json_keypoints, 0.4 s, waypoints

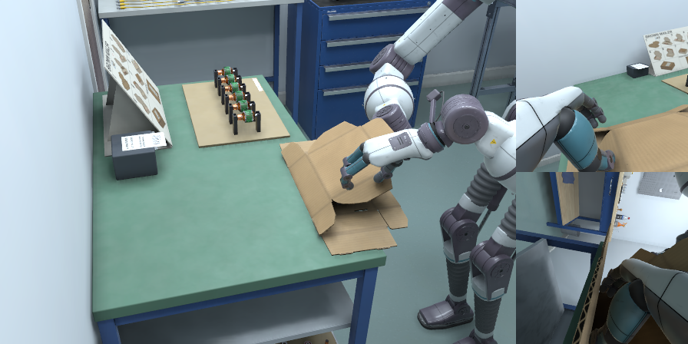R 636 104 899, 92 -1 -39, 6 99 12, 77, tips 18 10 153, 32 107 155, 9 107 155. L 617 217 995, 14 -37 -92, -99 -3 -14, 57, tips 23 -21 152, 34 -98 155, 9 -99 154. Base. Camera 1107 1102 1656, -22 -81 -55, -96 26 0
{"right": {"points": [525.0, 105.2, 945.7, 632.5, 56.3, 892.9, 638.5, 152.0, 905.0], "thumb": [18.5, 10.2, 153.0], "index": [32.1, 107.0, 154.8], "middle": [9.3, 107.3, 154.6]}, "left": {"points": [600.9, 262.2, 1105.5, 579.5, 216.4, 990.1, 655.4, 218.4, 1000.7], "thumb": [23.4, -21.3, 152.5], "index": [33.5, -98.3, 154.5], "middle": [9.1, -98.5, 154.3]}, "base": [0.0, 0.0, 0.000]}

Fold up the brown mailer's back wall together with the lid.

{"right": {"points": [525.7, 103.3, 944.5, 633.0, 54.6, 890.6, 638.3, 152.0, 902.6], "thumb": [21.5, 8.2, 153.1], "index": [33.1, 107.0, 154.8], "middle": [9.2, 106.9, 154.7]}, "left": {"points": [641.4, 270.8, 1130.2, 608.7, 214.5, 1021.0, 692.6, 215.6, 1027.8], "thumb": [19.2, -14.3, 154.0], "index": [33.7, -97.6, 154.6], "middle": [9.1, -97.9, 154.5]}}
